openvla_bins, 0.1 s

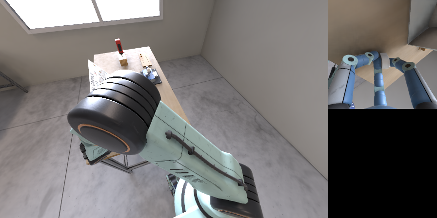R -198 167 660, 23 3 97, 43 -90 -8, 16, tips 0 -18 147, 0 19 146, -8 -8 144. Base. Camera 658, 0 -58 -81

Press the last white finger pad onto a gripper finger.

128 128 128 128 128 128 0 128 128 128 128 128 128 128 128 128 128 128 128
